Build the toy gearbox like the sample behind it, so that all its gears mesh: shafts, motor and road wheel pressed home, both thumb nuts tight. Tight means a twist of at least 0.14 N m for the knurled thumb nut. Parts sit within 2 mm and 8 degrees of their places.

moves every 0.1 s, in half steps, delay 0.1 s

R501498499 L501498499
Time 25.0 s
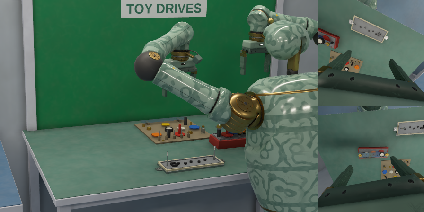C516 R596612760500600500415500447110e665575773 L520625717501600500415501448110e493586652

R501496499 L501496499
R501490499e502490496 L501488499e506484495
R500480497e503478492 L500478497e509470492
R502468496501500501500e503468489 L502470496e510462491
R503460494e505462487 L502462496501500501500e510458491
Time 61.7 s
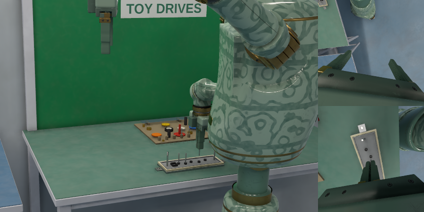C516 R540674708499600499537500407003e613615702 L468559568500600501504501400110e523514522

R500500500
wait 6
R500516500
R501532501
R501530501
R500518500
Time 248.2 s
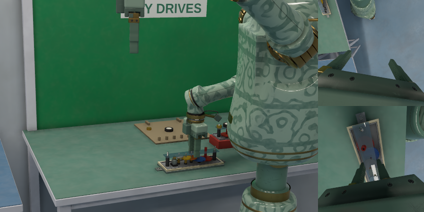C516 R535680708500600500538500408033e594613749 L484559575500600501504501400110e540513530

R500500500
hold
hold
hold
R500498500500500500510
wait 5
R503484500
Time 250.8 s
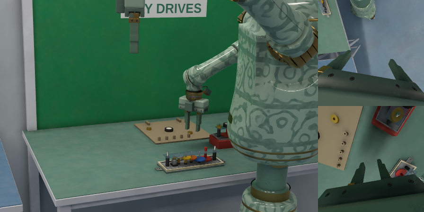C516 R536671756500600499589500455036e597580772 L484559575500600501504501400110e540513530

R503508571501464499500
R503508571500464500500
R503510571500464500500
R503512571501464501500
R504514570501464501500
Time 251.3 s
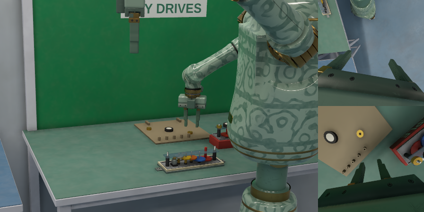C516 R536674776500600500599500487036e596578772 L484559575500600501504501400110e540513530

R504516567500464500500
R503518562500464500500
R500518559500468500500
R502522544500480500500
R502522526
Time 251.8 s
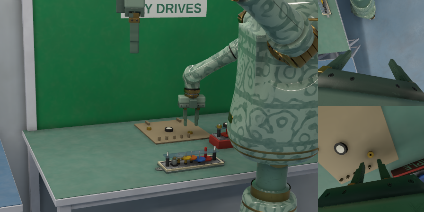C516 R536679792500600499599500515036e592583771 L484559575500600501504501400110e540513530

R501516513503498500500
R500510506
hold
hold
hold
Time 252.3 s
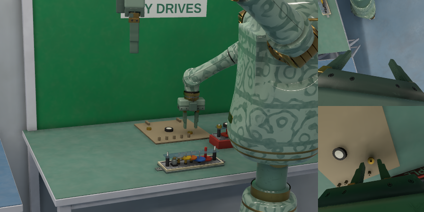C516 R536682793500600500599500516036e591585770 L484559575500600501504501400110e540513530

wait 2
R500508500
R500516500
R500522500
R500524500
R500518500
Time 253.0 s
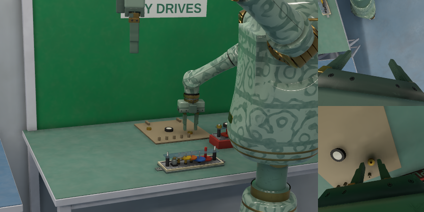C516 R536686794500600500599500516036e590590768 L484559575500600501504501400110e540513530

R500510500
hold
hold
R501500499500500500464
hold
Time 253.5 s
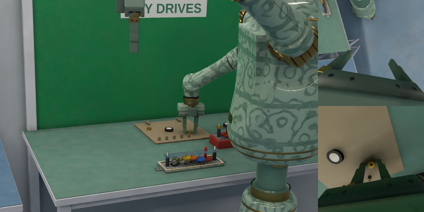C516 R536688793500600500599500516036e590591768 L484559575500600501504501400110e540513530

hold
hold
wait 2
R500488500
R500474494500496500500
R493460471500474500500
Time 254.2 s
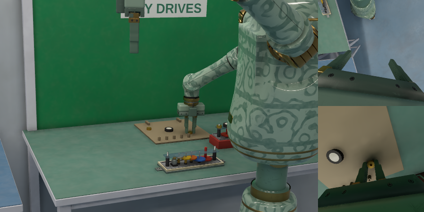C516 R536686793500600500599500517020e590588769 L484559575500600501504501400110e540513530

R485452448500450500500
R478456425499438499500e508464514
R474464410497436500500
R472470404497436500500
R472474401499434499500
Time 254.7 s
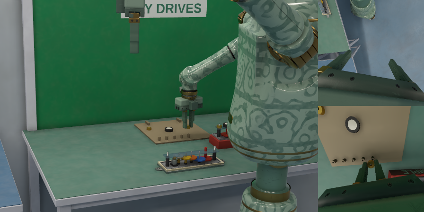C516 R531676776500600500580500561020e591579773 L484559575500600501504501400110e540513530

R470478400500436500500
R470480400499436501500e478516496
R472482401497436500500e478530491
R472484401497436500500e475542485
R470486400499438501500
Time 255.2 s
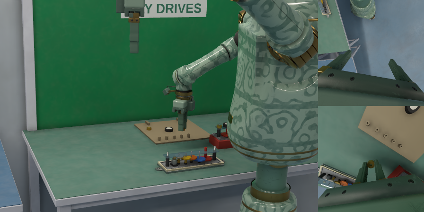C516 R524670748500600500530500595020e584585771 L484559575500600501504501400110e540513530

R470488400499438501500
R469490398500436500500
R470492397500436500500
R470494400499438501500e455564451
R470496400497438500500e453562446
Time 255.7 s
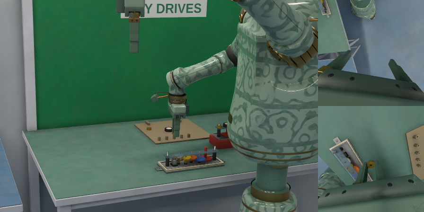C516 R517667721499600500471499596020e574601761 L484559575500600501504501400110e540513530

R473502403499438499500e449554444
R477506413500442500500e453544446
R483512437499464501500e469534458
R490516463499488501500e486524470
R496514484499498501500
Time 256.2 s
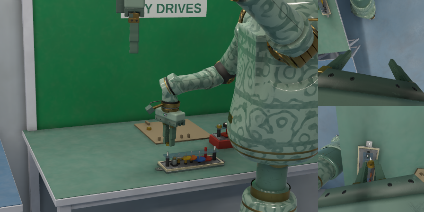C516 R511669699500600500432500573020e564612748 L484559575500600501504501400110e540513530

R499508496
hold
hold
R501500501
hold
hold
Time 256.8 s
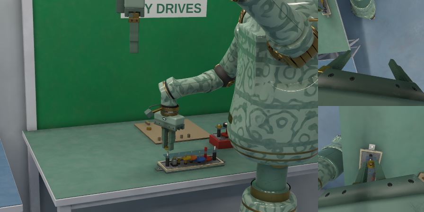C516 R510671698499600499431500573020e564613748 L484559575500600501504501400110e540513530

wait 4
R501502499
R500506497
R500510497
R501510499
R501510499
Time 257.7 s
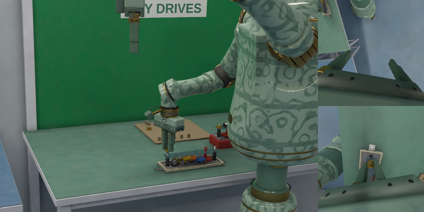C516 R510673697499600499431500573020e564613747 L484559575500600501504501400110e540513530

R500510500
R500510500
R500510500
R500510500
hold
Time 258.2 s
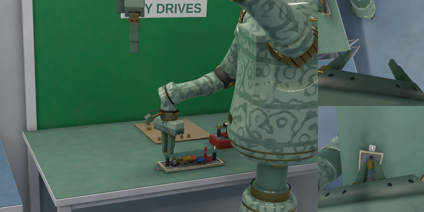C516 R510676697499600499431500573020e565614746 L484559575500600501504501400110e540513530

hold
hold
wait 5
R501500499500546500504
R501500499500592500500
R501500499500608500500e516520479
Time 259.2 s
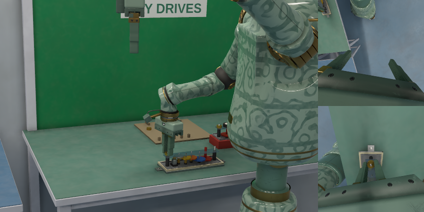C516 R510676697499600499459500591020e566615745 L484559575500600501504501400110e540513530

R500500500500610500500
R500500500500612500500e520520474
R500500500500612500500
R501500499500610500500e521522470
R501500499500610500500
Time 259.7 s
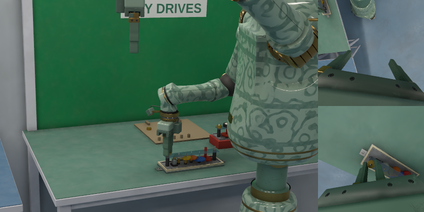C516 R510676697499600500558501582020e571621738 L484559575500600501504501400110e540513530

R501500499500612500500e521524464
R500500500500612500500
R500500500500610500500e522522453
R500500500499610501500
R501500499500610500500
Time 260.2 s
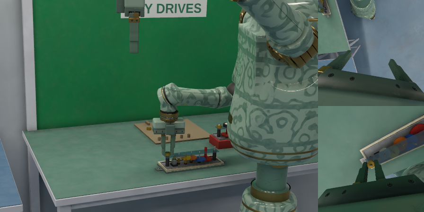C516 R510676698500600499600500492020e577627727 L484559575500600501504501400110e540513530

R501500499500610500500e520522436
R500500500500610500500
R499500499500612500500
R500500497500612500500
R501500499500610500500
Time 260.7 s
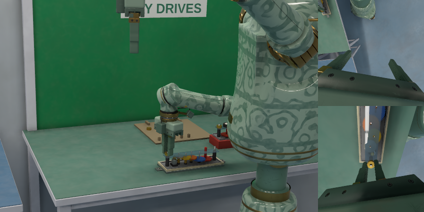C516 R510676697500600499543499410020e582632708 L484559575500600501504501400110e540513530

R500500500500610500500
R500500500500610500500e500500432
R501500499500610500500e499500460
R500500500500610500500e499500487
R500498500500610500500e500500500
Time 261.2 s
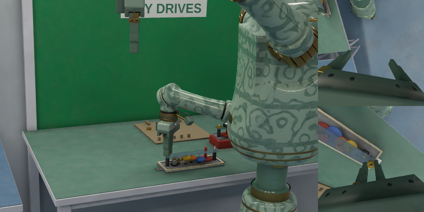C516 R511676697500600499445499417020e583632694 L484559575500600501504501400110e540513530

R500498500500610500500e501500504
R500500500500600500500e501500504
R500500500500582500500e501500499
R500500500500548500500
hold
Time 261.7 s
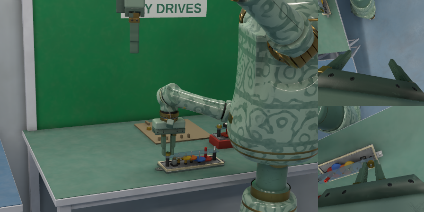C516 R511676697500600499402499481020e583632694 L484559575500600501504501400110e540513530

R500498500500502500500
hold
R500500500500500500510
R500500500500498500508
R500498500500488500500e502502517
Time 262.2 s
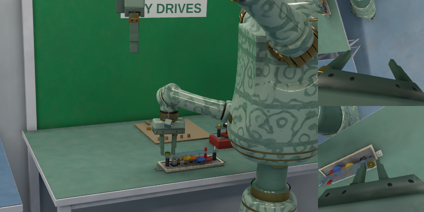C516 R510677697500600499402499481028e582632694 L484559575500600501504501400110e540513530

R500498500500452500500
R500500500500414500500
R501500501500398500500
R503500500500396500500e494492582
R501500499500396500500
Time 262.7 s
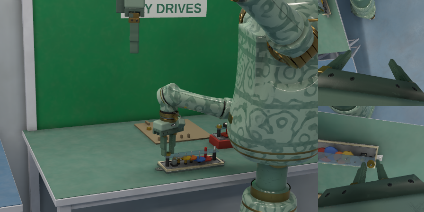C516 R510676697499600500439500420028e582631710 L484559575500600501504501400110e540513530

R500500500499396499500
R500500500499396499500
R500500500499396499500
R501498501500396500500
R501498501500396500500
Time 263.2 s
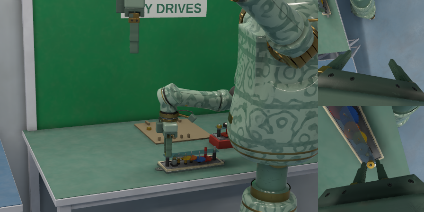C516 R510676697500600500532500405028e576627728 L484559575500600501504501400110e540513530

R500500500499396499500
R500500500499396499500e480480537
R500500500500396500500
R500498500500394500500
R501498501500394500500e483480529
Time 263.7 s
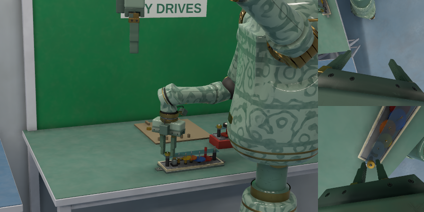C516 R510676697500600500597501475028e570621739 L484559575500600501504501400110e540513530

R500498500499396499500
R500500500499396499500
R500500500500396500500
R500500500500396500500e488484516
R501498499500396500500
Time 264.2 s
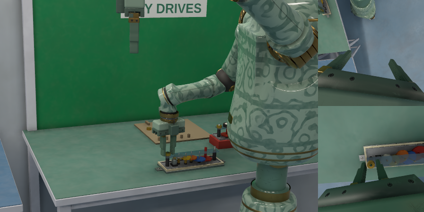C516 R510677697499600500575500566028e566616744 L484559575500600501504501400110e540513530

R501498499499396499500
R501500501499396499500
R500500503500394500500e490488512
R500498500500402500488
R501498499500442500500
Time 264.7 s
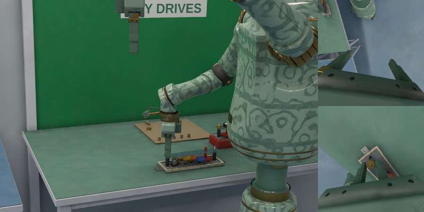C516 R510676697500600500489500599020e562612748 L484559575500600501504501400110e540513530

R500500500499492501500
R500498500499548501500
R500498500500590500494
R500500500500608500500e515518484
R500500500500610500500
